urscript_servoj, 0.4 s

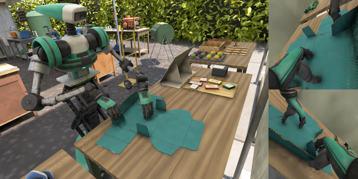R joints 14 39 -40 123 4 -68 46, 444 -119 59, 15 1 -99, 98 13 15, 42, tips 15 19 124, 21 78 125, 4 74 125, -13 74 121, -28 76 110. L joints 38 22 -43 82 44 -58 -11, 547 50 16, 1 -1 -100, -71 70 -1, 81, tips 12 1 124, 21 -95 126, 3 -95 125, -12 -97 122, -27 -96 107. Torso joints 287. Base. Camera 1037 -611 618, -57 68 -46, 79 60 -9
servoj([0.2464, 0.6778, -0.6897, 2.1470, 0.0761, -1.1951, 0.7996]) # right
rq_move(143) # right
set_thumb([0.015, 0.019, 0.124]) # right
set_index([0.021, 0.078, 0.125]) # right
set_middle([0.004, 0.074, 0.125]) # right
set_ring([-0.013, 0.074, 0.121]) # right
set_little([-0.028, 0.076, 0.110]) # right
servoj([0.6635, 0.3815, -0.7522, 1.4300, 0.7714, -1.0042, -0.1958]) # left
rq_move(40) # left
set_thumb([0.012, 0.001, 0.124]) # left
set_index([0.021, -0.095, 0.126]) # left
set_middle([0.003, -0.095, 0.125]) # left
set_ring([-0.012, -0.097, 0.122]) # left
set_little([-0.027, -0.096, 0.107]) # left
set_torso([0.287])
set_base([0.000, 0.000, 0.0000])

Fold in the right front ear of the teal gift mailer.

servoj([0.2449, 0.7499, -0.6518, 2.1611, 0.1640, -1.1484, 0.7518]) # right
rq_move(113) # right
set_thumb([0.015, 0.013, 0.124]) # right
set_index([0.021, 0.082, 0.125]) # right
set_middle([0.004, 0.081, 0.125]) # right
set_ring([-0.013, 0.082, 0.121]) # right
set_little([-0.028, 0.084, 0.110]) # right
servoj([0.6554, 0.3784, -0.7561, 1.4132, 0.7748, -0.9939, -0.2032]) # left
rq_move(39) # left
set_thumb([0.015, 0.001, 0.125]) # left
set_middle([0.004, -0.095, 0.125]) # left
set_ring([-0.012, -0.096, 0.122]) # left
set_little([-0.028, -0.098, 0.106]) # left
set_base([0.000, 0.000, -0.0002])
